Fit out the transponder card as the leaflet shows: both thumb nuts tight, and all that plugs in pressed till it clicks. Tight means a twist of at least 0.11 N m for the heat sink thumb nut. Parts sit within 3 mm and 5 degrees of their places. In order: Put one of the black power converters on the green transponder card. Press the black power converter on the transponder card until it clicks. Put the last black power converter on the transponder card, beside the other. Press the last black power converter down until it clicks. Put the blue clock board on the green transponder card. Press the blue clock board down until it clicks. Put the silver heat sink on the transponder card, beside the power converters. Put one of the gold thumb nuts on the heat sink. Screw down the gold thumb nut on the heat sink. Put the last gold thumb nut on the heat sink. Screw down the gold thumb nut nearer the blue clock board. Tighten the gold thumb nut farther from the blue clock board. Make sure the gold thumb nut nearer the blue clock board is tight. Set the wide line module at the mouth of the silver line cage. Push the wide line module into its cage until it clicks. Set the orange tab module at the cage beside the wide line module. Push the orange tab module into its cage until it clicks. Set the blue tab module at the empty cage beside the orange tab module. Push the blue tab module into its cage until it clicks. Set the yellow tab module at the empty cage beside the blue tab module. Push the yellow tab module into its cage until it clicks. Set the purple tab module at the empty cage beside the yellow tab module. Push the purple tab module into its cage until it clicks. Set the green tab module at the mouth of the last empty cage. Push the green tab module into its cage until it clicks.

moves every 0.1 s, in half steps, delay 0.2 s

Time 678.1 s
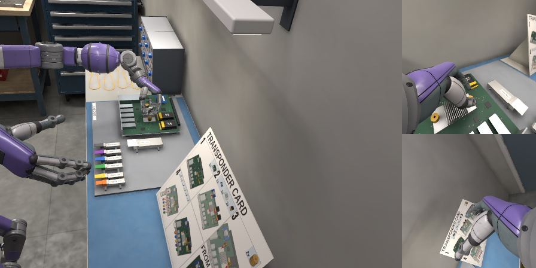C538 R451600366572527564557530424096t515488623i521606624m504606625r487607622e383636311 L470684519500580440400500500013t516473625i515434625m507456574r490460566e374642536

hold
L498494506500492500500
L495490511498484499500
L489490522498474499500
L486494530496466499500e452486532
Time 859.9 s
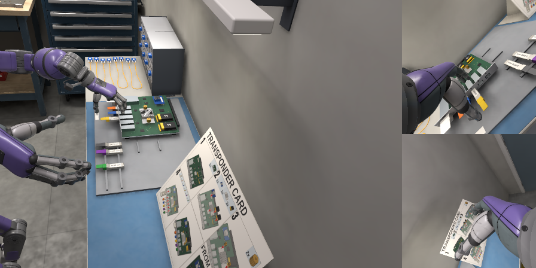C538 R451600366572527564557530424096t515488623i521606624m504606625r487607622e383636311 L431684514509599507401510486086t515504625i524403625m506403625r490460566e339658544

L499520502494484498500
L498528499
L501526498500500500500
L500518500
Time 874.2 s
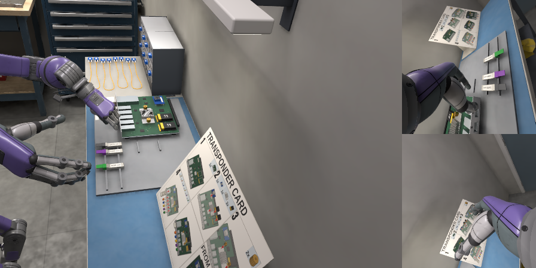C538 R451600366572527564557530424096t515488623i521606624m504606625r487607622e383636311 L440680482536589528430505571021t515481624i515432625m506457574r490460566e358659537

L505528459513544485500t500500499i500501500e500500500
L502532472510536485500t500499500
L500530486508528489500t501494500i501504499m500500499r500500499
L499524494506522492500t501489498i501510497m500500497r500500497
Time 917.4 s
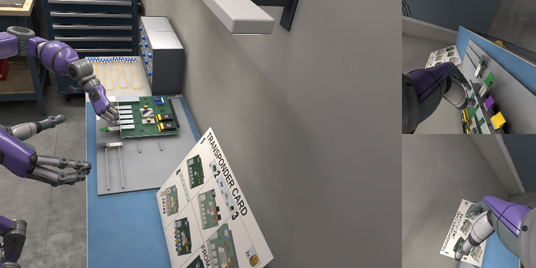C538 R451600366572527564557530424096t515488623i521606624m504606625r487607622e383637311 L441684500562577516475500597012t514472624i516435626m507456566r490458560e342638550

Lt500501500i499498500m500501504
Lt500509502i500488502m499500513
Lt500524502i503475502m498489534
Lt500534499i506467499m497462549
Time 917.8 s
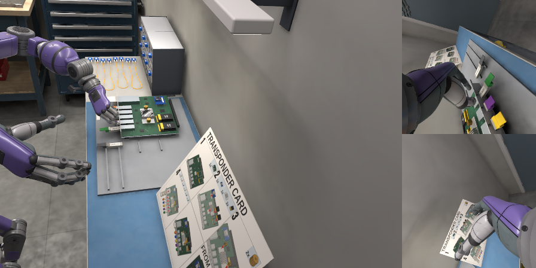C538 R451600366572527564557530424096t515488623i521606624m504606625r487607622e383637311 L441684500562577516475500597011t515472624i515434626m507458572r490459565e342638550

Lt500531497i506472496m498441540
Li506484496m502451519
Lm503469503
hold
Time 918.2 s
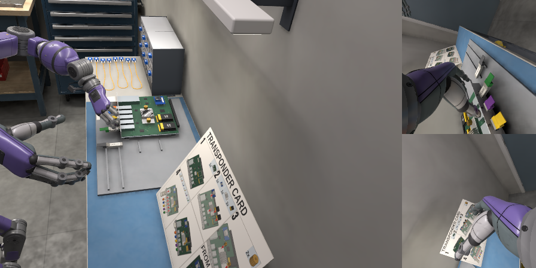C538 R451600366572527564557530424096t515488623i521606624m504606625r487607622e383637311 L441684500562577516475500597087t515507624i521398625m504414625r490459566e342638550

hold
hold
L500498497498488506500t500496501i500505501m500505500
L500496497494472513500
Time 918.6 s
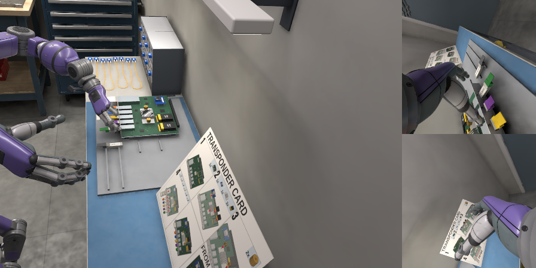C538 R451600366572527564557530424096t515488623i521606624m504606625r487607622e383637311 L441684500562577516475500597096t515512623i524395624m507394625r490459566e342638550

L500494497488456516500t500496501i500505501m500501500
L498496496486444520500i500502501m500502500
L495498497481440521500
L495496497477438518500
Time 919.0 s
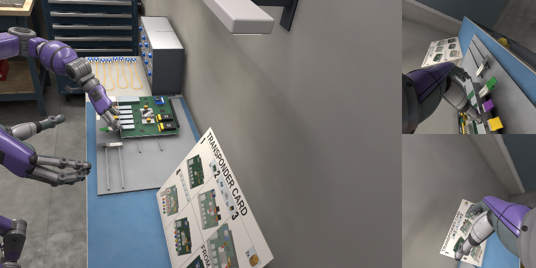C538 R451600366572527564557530424096t515488623i521606624m504606625r487607622e383637311 L440683499549584525453502588094t515508624i524400625m506398625r490459566e345639549

L495498497477436515500t500499500
L495498497475436514500e523510492
L494500498473438510500
L494500501472438505500
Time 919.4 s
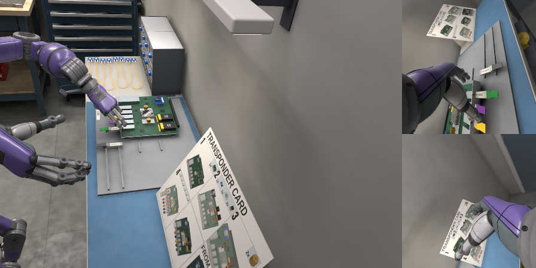C538 R451600366572527564557530424096t515488623i521606624m504606625r487607622e383637311 L438683499525593527418505556091t515506624i524400626m506400625r490459566e350642547

L493500500472440502500
L492500501473444500500
L493502500477450498500
L494504501480454498500
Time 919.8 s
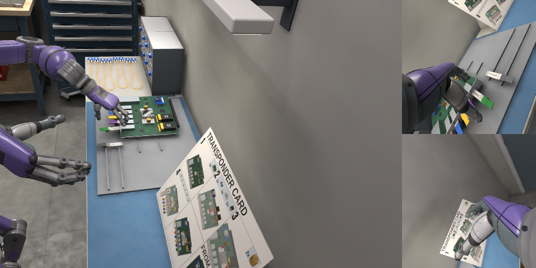C538 R451600366572527564557530424096t515488623i521606624m504606625r487607622e383637311 L436683499511598515401509513091t515506624i524400626m506400625r490459566e351646546

L497506500483462496500
L497512500488472496500
L497520500494484498500e500508497
L498530499e497506498
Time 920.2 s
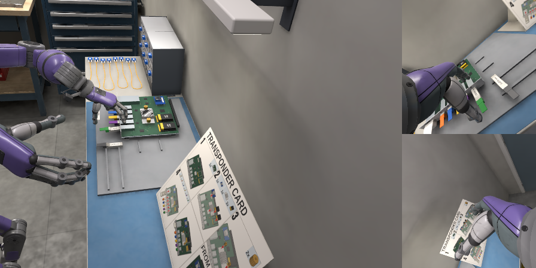C538 R451600366572527564557530424096t515488623i521606624m504606625r487607622e383637311 L435684498510599504403511480091t515506624i524400626m506400625r490459566e352649544

L500526500
L500518500
L500508500500500500500
L500502500
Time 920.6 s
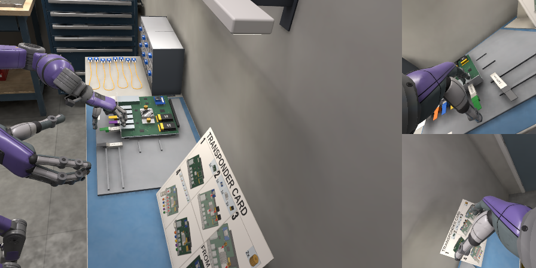C538 R451600366572527564557530424096t515488623i521606624m504606625r487607622e383637311 L435690498510599503404511475091t515506624i524400626m506400625r490459566e351651544

hold
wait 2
L500502500501500498500t500494500i500505500m500506500
L500504497500500497500t500489500i500511500m500511500
Lt500488500i500511500m500512500
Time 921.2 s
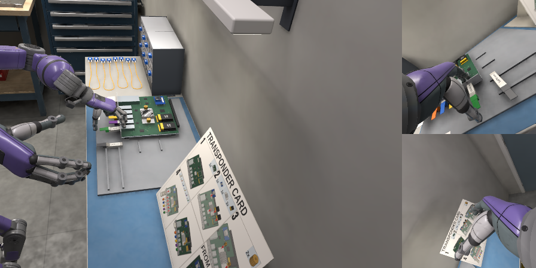C538 R451600366572527564557530424096t515488623i521606624m504606625r487607622e383637311 L435690498511599503404511475091t515506624i524401626m506400625r490459566e351651544

L500500500t500489500i500510500m500512500
L500500500500500500500i500497500m500499500
Lt501485500i499507501m500507500r500500499
L500500500t503462494i498519499m499518497r500500497
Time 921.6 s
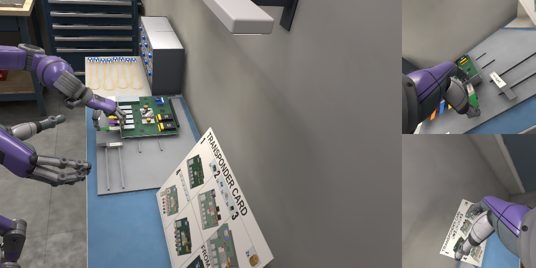C538 R451600366572527564557530424096t515488623i521606624m504606625r487607622e383637311 L435691498512599503404512475071t515495624i524409626m507409625r490459566e351651544

L506500502t505442481i498534496m499532493
L506500502t506441476i498537494m499535490r500500497
L506498502t507441472i498539491m499537489r500500497
L506498502499500502500t507440471i497539491m499537489
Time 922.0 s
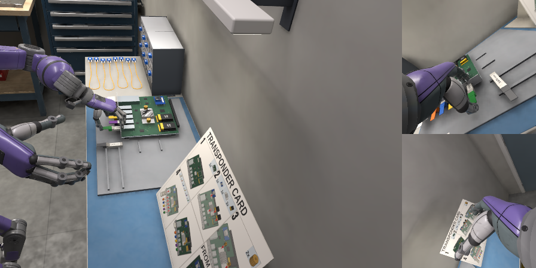C538 R451600366572527564557530424096t515488623i521606624m504606625r487607622e383637311 L435691498512599503404512475059t515486625i523413626m506412625r490459563e351651544

Lt507441471i497537491m499535489r500500497
Lt500497500i500507500m500507501r500500505
Lt500496499i500507500m500507501
Li500508499m500508500
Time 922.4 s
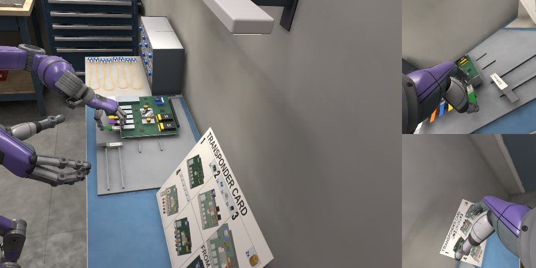C538 R451600366572527564557530424096t515488623i521606624m504606625r487607622e383637311 L436691498512599503404512475057t515488625i524416626m506416625r490459560e352651543

Lt501492499i500509499m500509500r500500502
Lt501490499i499510499m500510499
Lt501488499i499510499m500510499
Lt500487499i499511499m500511499
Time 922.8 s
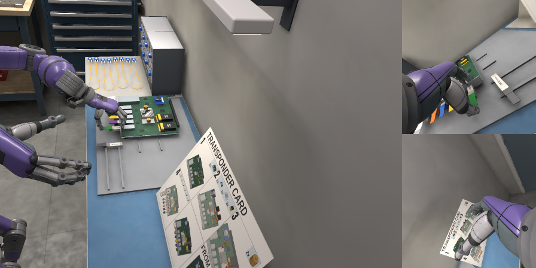C538 R451600366572527564557530424096t515488623i521606624m504606625r487607622e383637311 L437690499512599503404512475059t515492624i524418626m507418626r490460566e352651543

Lt500485499i499512499m500512498
Lt501484499
Lt501482499i499513499m500513498
Lt501481499i499514499
Lt501480498m499514497
Lt501478498i498515498m499515497
Lt501477497i498516498
Lt501476497m499516497
Lt501474497i499517498m499517497
Lt501473496i499517497m500517496
Lt501472496i499518497m500518496
Lt502471496i498519497
Lt502470495m499519495
Lt502468495i498520497m499520495
Lt502467494i498520496
Lt502466494i498521496m499521494
Lt502465493
Lt502464493i498522496m500522494
L496502499m500522494
Li498523496
Lt502467494i499520497m499519495
L496502499t501473496i499513498m499513496
Lt501477498i499508500m500507497
L494502501500500503500t501479499i498506500m500505498
L497500500499500504500t501481499i499505500m500504498
Lt501484499i499504500m500504499
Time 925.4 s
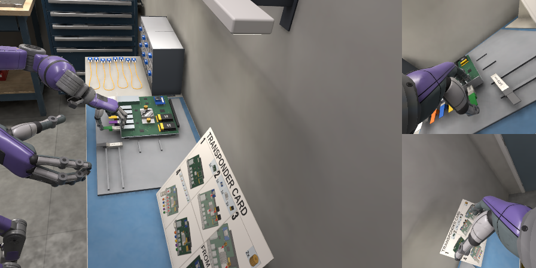C538 R451600366572527564557530424096t515488623i521606624m504606625r487607622e383637311 L437690499512599503404512475059t515491625i524417626m506417625r490460566e352651543

Lt501486499i499503500m500503499
Lt501488499i499502500m499502499
Lt500490500i499501500m499501500
Lt500492500i499500500m499500500
Lt500494500i500499500m500499500
Lt500496500i500498500m500499500
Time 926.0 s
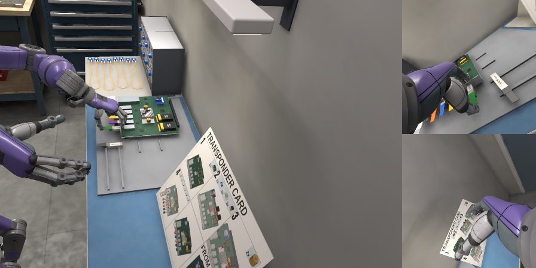C538 R451600366572527564557530424096t515488623i521606624m504606625r487607622e383637311 L436690499510599502404510475063t515490625i523412626m506412625r490460566e352651543

Lt500497500i501498500m500498501
L502500501t500499500i501497500m500497501
Lt500501500i501496500m501496501
Lt500502500
Lt500503500m501497500
Lt500501500m500501500
Lt500503499i500506500m500507500
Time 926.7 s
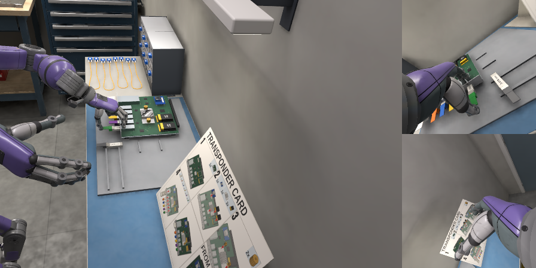C538 R451600366572527564557530424096t515488623i521606624m504606625r487607622e383637311 L436690499510599502404510475070t515493625i524408626m507409625r490460566e352651543

L502502501501500498500t500504499i500511500m500512500
L502504501i500511500m500512500
Li500504500m500505500
Lt500496501i500500499m499501500
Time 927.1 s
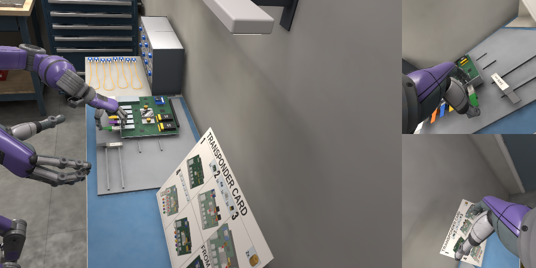C538 R451600366572527564557530424096t515488623i521606624m504606625r487607622e383637311 L437690499511599503404512475065t515497624i524417626m507416625r490460566e352651543

L498504499t501477499i499508499m499509498r500500498
Lt503454491i498521497m499521495r500500497
Lt506437476i497532493m499532489
Lt507437475i497533492m499532489r500500497
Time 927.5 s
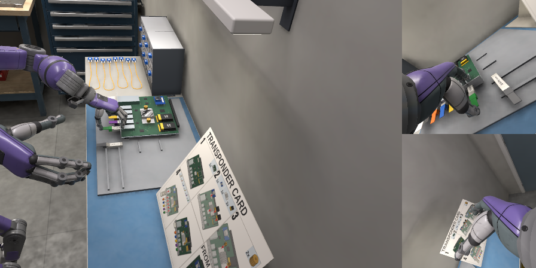C538 R451600366572527564557530424096t515488623i521606624m504606625r487607622e383637311 L437690499511599503404512475060t515492625i524418625m506417625r490460564e352651543

Lt500505500i500502500m500502500r500500499
Lt499521503r500500503
Lt499526504m501499501r500500504
Lt499526503i501500500
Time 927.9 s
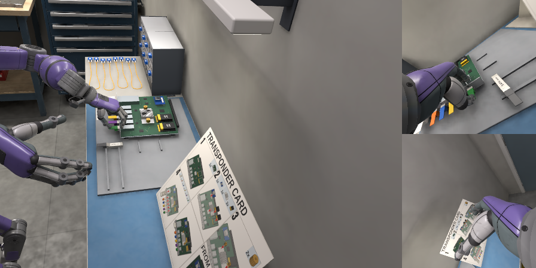C538 R451600366572527564557530424096t515488623i521606624m504606625r487607622e383637311 L437690499511599503404512475032t516469622i523422625m506422625r490460563e352651543

Lt500510500
Lt500499499i501500500m500499500
L500506500501500498500i500498500m500498500
L503506502503502492500t500497500i500498500m500497500
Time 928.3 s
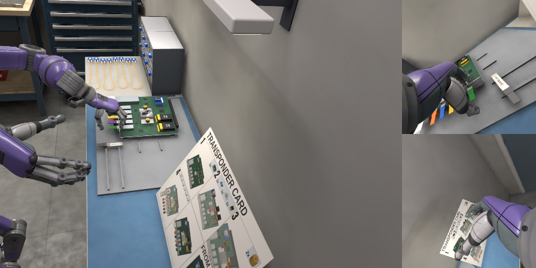C538 R451600366572527564557530424096t515488623i521606624m504606625r487607622e383637311 L437690499511599503404512475055t515491624i524421625m507421625r490460566e352651543

Lm500497501
L502504501500500497500m500497501
hold
hold
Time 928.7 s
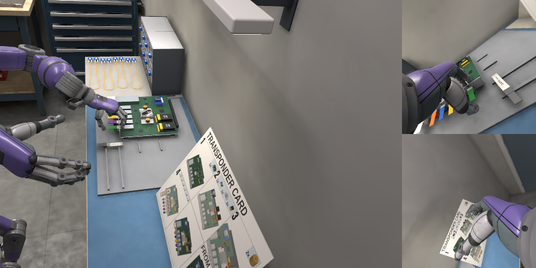C538 R451600366572527564557530424096t515488623i521606624m504606625r487607622e383637311 L437691499515599504404516476053t515488624i524419625m506420625r490460566e351652543

hold
L502502501501500498500t500496500i500504500m500503500
Lt500490500i500510500m500509500
L502502501501500498500t500488500i500512500m500512500
Lt500496500i500504500m500505500
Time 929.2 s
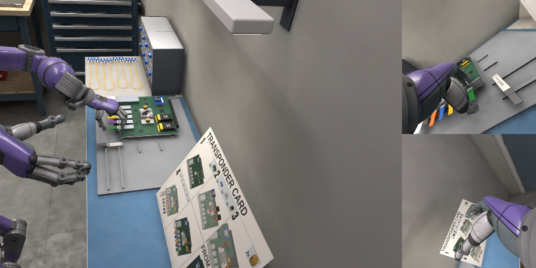C538 R451600366572527564557530424096t515488623i521606624m504606625r487607622e383637311 L438691499517598505405517476047t515484624i524423625m506421625r490460566e351652543

Lt501487497i499506498m500505498r500500499
Lt503464488i497516495m499514494r500500497
Lt507447473i496527491m499525489
Lt508445468i497531489m499527488r500500497
Lt509444466i497534487m499531486r500500497
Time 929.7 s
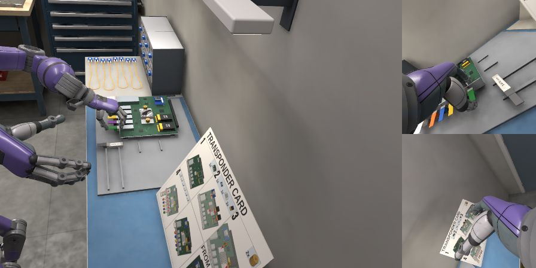C538 R451600366572527564557530424096t515488623i521606624m504606625r487607622e383637311 L438691499517598505405518476037t515478624i523426625m506426624r490460564e351652543

Li496535487r500500497
Lr500500497
Lt507444466i492533487r500499497
Lt507447472i485529490m507526489
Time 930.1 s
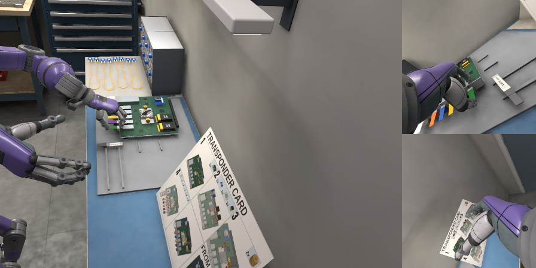C538 R451600366572527564557530424096t515488623i521606624m504606625r487607622e383637311 L438691499517598505405517476035t516478624i533428625m499427624r490460560e351652543

Lt500493500i487505501m508505501r500501506
Lt500496500i488504500m507503501r500501508
Lt499503500i489500499m507499500r500501506
Lt499506500i488498499m508496500r500500503
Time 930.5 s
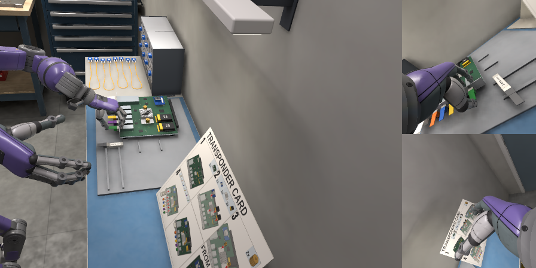C538 R451599366572526564557530424096t515488623i521606624m504606625r487607622e383637311 L438690499516599505405517475037t516478624i531426626m501426626r490460561e351652543

Lt499507500i487498499m509496500
Lt500505500i486499499m510497500
Li485501499m511499500
Li484503499
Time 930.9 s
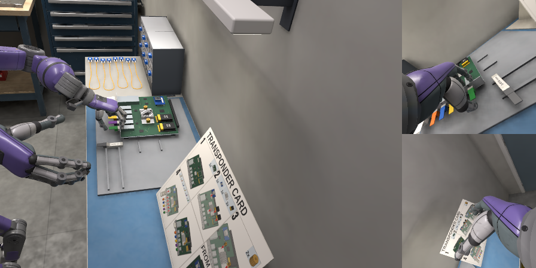C538 R451600366572526564557530424096t515488623i521606624m504606625r487607622e383637311 L437691499517598505404517476048t515484625i531421626m502421625r490460566e351652543

Li483505499m511501500
L502500494i493505499m506501500
L499496494i500501500
L499490494i504500500m505500500
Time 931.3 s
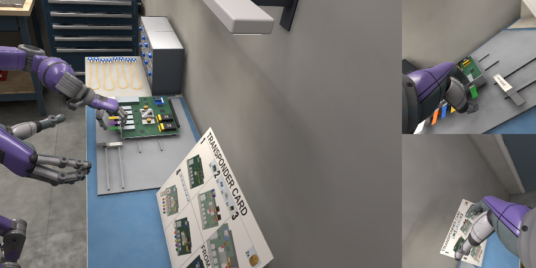C538 R451600367572527564557530424096t515488623i521606624m504606625r487607622e383637311 L438691500517598505405518475049t515485624i518422625m508422625r490460566e351652544

L501478496i504500500m502500500
L500470497i503500500m498501500
L500472500m496501500
L500478503
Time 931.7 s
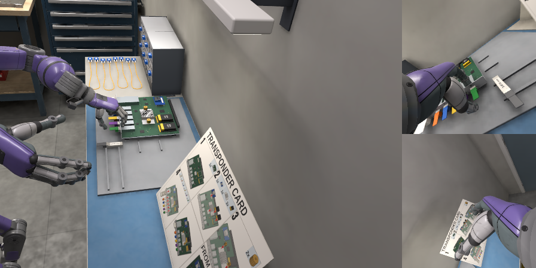C538 R451600366572527564557530424096t515488623i521606624m504606625r487607622e383637311 L438688499517598505405518476049t515485624i523422625m510421626r490460566e351651544

L500488500
hold
hold
hold
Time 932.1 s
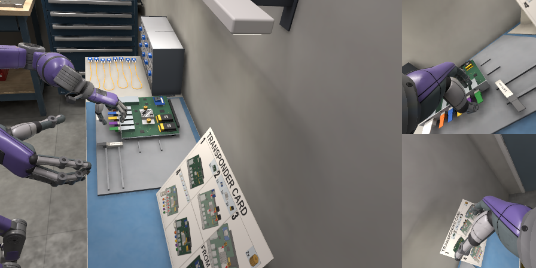C538 R451600366572527564557530424096t515488623i521606624m504606625r487607622e383637311 L438684499517598505405518476049t515485624i524422625m507421626r490460566e352650544

L500482500t500505500i500494500m500495500
L500460500t500511500i500489500m500489500
L500438500t500516500i500484500m500484500
L500426500t500518500i500483500m500483500e517466507
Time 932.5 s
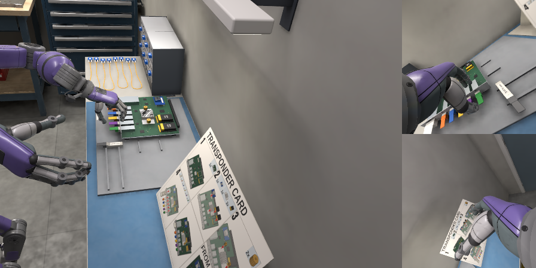C538 R451600366572527564557530424096t515488623i521606624m504606625r487607622e383637311 L438680499517598505405518476058t515490624i524416625m507417626r490460566e353649544

L500420500t500517498i500484499m499483499
L500426500t500511498i500489498
L500446500i500495499
L502466501m500498500
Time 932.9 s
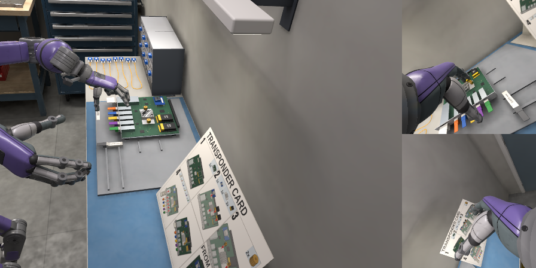C538 R451600366572527564557530424096t515488623i521606624m504606625r487607622e383637311 L438664499517598505405518476096t515510623i524396625m506396625r490460566e357642545

L500484500
hold
hold
hold
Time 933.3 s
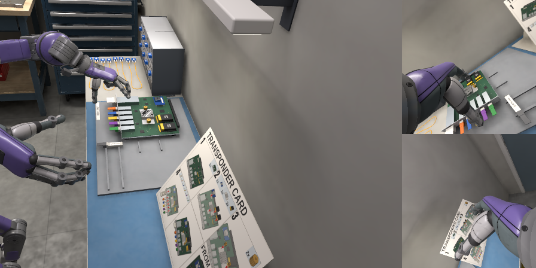C538 R451600366572527564557530424096t515488623i521606624m504606625r487607622e383637311 L438659499517598505405518476096t515512623i524394624m506394625r490460566e358640545

hold
hold
hold
hold
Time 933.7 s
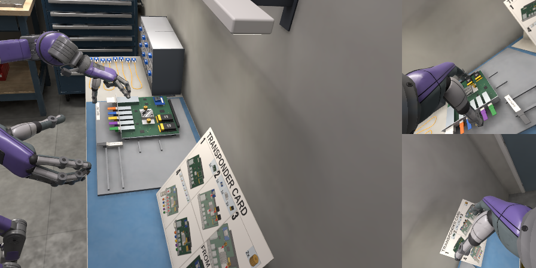C538 R451600366572527564557530424096t515488623i521606624m504606625r487607622e383637311 L438659499517598505405518476096t515512623i524394624m506394625r490460566e358640545

hold
hold
hold
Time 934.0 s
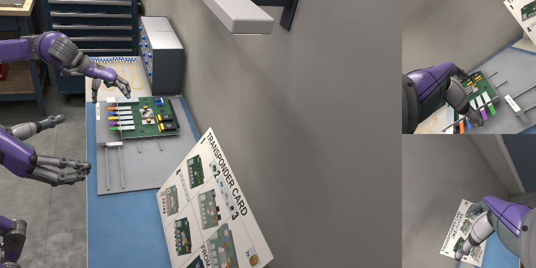C538 R451600366572527564557530424096t515488623i521606624m504606625r487607622e383637311 L438659499517598505405518476096t515512623i524394624m506394625r490460566e358640545

hold
hold
hold
hold
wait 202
done
